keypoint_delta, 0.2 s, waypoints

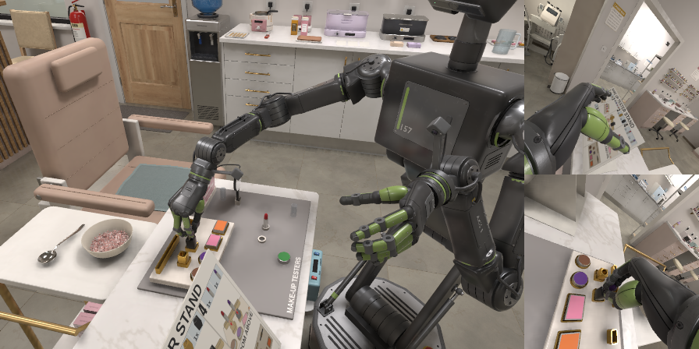R -178 644 684, -4 100 -7, -53 -8 -84, 2, tips 17 39 124, 25 53 125, 6 58 126, -10 43 56, -22 42 51. L 150 359 415, -96 29 2, 7 17 98, 96, tips 15 12 123, 21 -106 124, 4 -106 125, -13 -107 122, -28 -104 102. Base. Camera 738, 1 56 83, 100 -2 0

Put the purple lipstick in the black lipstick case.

R500506500499499497504500504t500514495i497493497m499490496r500500500l501500500 L500500500500500500500500500 B500500500
